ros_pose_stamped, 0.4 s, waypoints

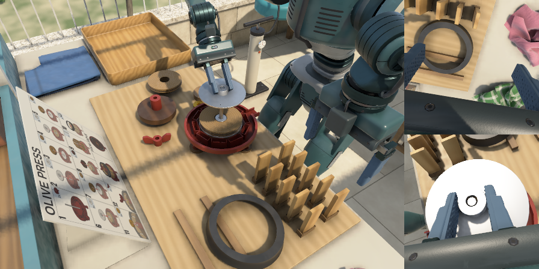R 395 -10 213, 13 73 -67, 98 -18 0, 33. L 403 356 305, 0 0 -100, 0 100 0, 110. Base. Camera 768 524 694, -35 -61 -71, -86 51 -1
right_pose: {position: {x: 0.3949, y: -0.0100, z: 0.2132}, orientation: {x: -0.700, y: -0.585, z: -0.314, w: 0.262}}
right_gripper: {position: 0.0328}
left_pose: {position: {x: 0.4029, y: 0.3560, z: 0.3048}, orientation: {x: 0.000, y: 1.000, z: 0.000, w: 0.000}}
left_gripper: {position: 0.1100}
base: {forward: 0.0000, left: 0.0000, turn_left: 0.000}

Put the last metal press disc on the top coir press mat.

right_pose: {position: {x: 0.3945, y: -0.0100, z: 0.1720}, orientation: {x: -0.700, y: -0.585, z: -0.314, w: 0.262}}
right_gripper: {position: 0.0004}
left_pose: {position: {x: 0.4028, y: 0.3560, z: 0.3048}, orientation: {x: 0.000, y: 1.000, z: 0.000, w: 0.000}}
base: {forward: -0.0002, left: -0.0001, turn_left: 0.000}
